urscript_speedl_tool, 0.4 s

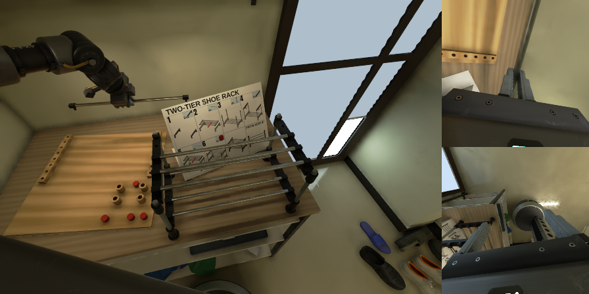R 482 314 154, 0 100 0, 34 0 -94, 110. L -353 467 638, -7 85 53, -11 -53 84, 11. Head 13 49. Camera 708, 0 76 65, 100 0 0

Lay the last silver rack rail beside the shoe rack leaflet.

speedl(in_tool([0.000, 0.000, 0.000, 0.00, 0.00, 0.00]), a=5) # right
rq_move(0) # right
speedl(in_tool([-0.169, -0.002, -0.171, 0.02, 0.04, -0.05]), a=5) # left
rq_move(254) # left
set_head([0.00, 0.00])
